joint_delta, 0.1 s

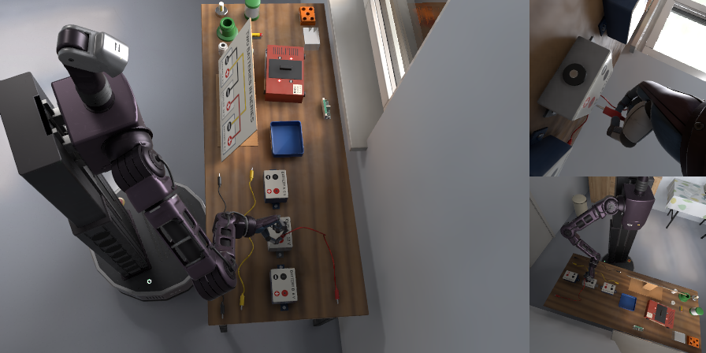R joints 24 65 -88 108 -43 -76 52, 391 -362 94, 45 -81 -37, 87 49 -1, 2, tips 15 28 89, 16 46 92, 5 38 52, -9 37 47, -19 35 43. Torso joints 725. Base. Camera 90 -630 1503, 22 31 -92, 90 -43 7

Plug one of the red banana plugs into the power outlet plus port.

R456471529460429469517498t501513493i502488492m500500500r500499499l500500500
